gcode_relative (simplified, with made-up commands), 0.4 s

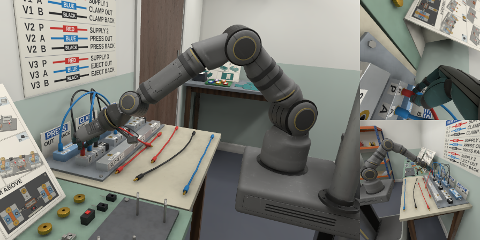R 634 183 66, 55 -40 -73, 58 81 0, 0, tips 13 30 105, 17 45 106, 5 37 57. Base. Camera 173 791 402, 25 -92 -31, -96 -29 7

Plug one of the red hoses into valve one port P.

G91 G1 X0.2 Y0.0 Z-1.0
M100 (thumb) -0.7 -1.2 0.9
M100 (index) -0.9 1.7 0.7
M100 (middle) 0.0 0.0 1.2
